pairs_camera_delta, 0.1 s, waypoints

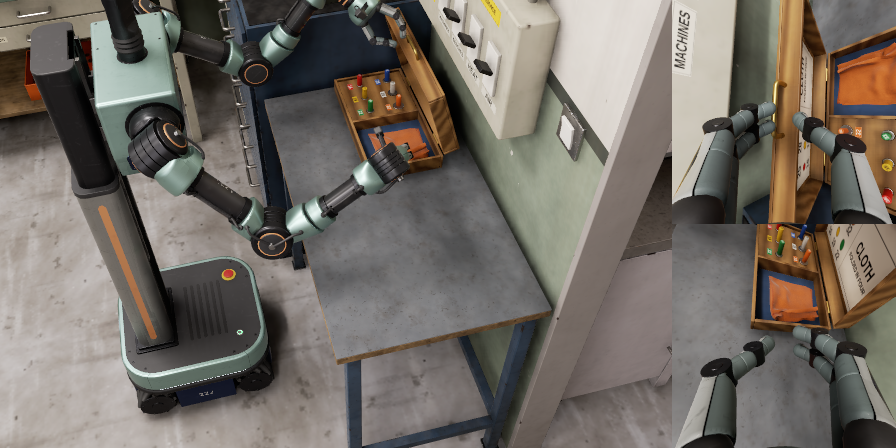R 137 -164 1851, 9 -13 99, 90 -41 -14, 20, tips 0 -19 146, 12 18 146, -12 18 147. L 159 -491 1953, 77 60 22, -63 62 48, 18, tips 0 18 146, 12 -17 147, -12 -17 147. Base. Camera 2267, -3 -65 -76

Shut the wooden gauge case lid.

R: position x=+0 y=+0 z=+1 rotation rx=+0.1 ry=-0.3 rz=-0.4 grip=-1 thumb thumb_x=+0 thumb_y=+0 thumb_z=-1 index index_x=+0 index_y=+1 index_z=+0 middle middle_x=+0 middle_y=+0 middle_z=+0 | L: position x=+19 y=+2 z=+8 rotation rx=-1.4 ry=-3.9 rz=+3.4 grip=+1 thumb thumb_x=+0 thumb_y=+0 thumb_z=+0 index index_x=+0 index_y=+0 index_z=+0 middle middle_x=+0 middle_y=+0 middle_z=+0
